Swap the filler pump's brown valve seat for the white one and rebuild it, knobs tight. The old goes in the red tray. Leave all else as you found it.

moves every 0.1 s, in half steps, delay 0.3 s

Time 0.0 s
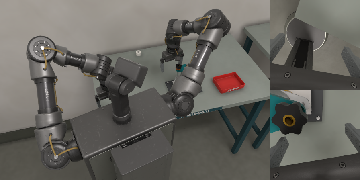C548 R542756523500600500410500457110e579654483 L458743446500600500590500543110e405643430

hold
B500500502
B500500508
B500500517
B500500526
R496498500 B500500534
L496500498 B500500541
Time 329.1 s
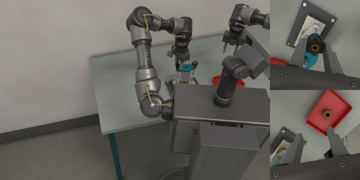C548 R625736531500600500591500458046e653653474 L551744513500600500445500583031e496653491

L498498499500378500500
L498498499500378500500e493510505
L499498497501378498500e500492496
L499498497501380498500
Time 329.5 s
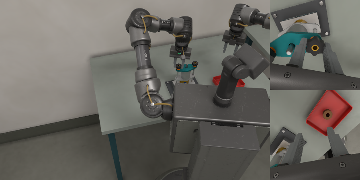C548 R625736531500600500591500458046e653653474 L550744513500600500400500503031e495657493

L499498497501380498500e496504500
L499498497501378498500e499498497
L500498500501376498500e500492496
L500498500501376498500
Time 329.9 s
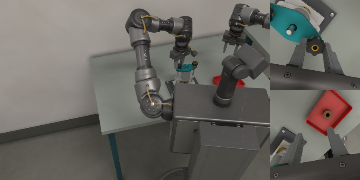C548 R625736531500600500591500458046e653653474 L550744513500600500432500427031e494657493

L500498500501378498500e496506503
L500498500501378498500e500494496
L500498500501378498500
L500498500500378500500e496504503
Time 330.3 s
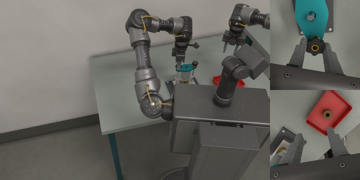C548 R625736531500600500591500458046e653653474 L550744513500600500510500400031e494657493

L500498500500404500500
L500498500500448500500
hold
hold
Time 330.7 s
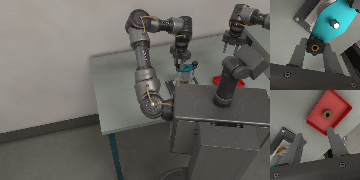C548 R625736531500600500591500458046e653653474 L550744513500600500574500433031e494657493

hold
L500498500502500501514
hold
hold
hold
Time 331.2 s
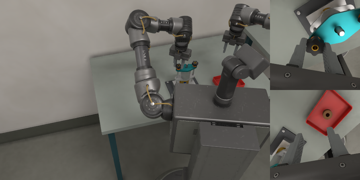C548 R625736531500600500591500458046e653653474 L550744513500600500588500452031e494658493

L500500500
hold
L500500500500526500500
L498500499500570500500
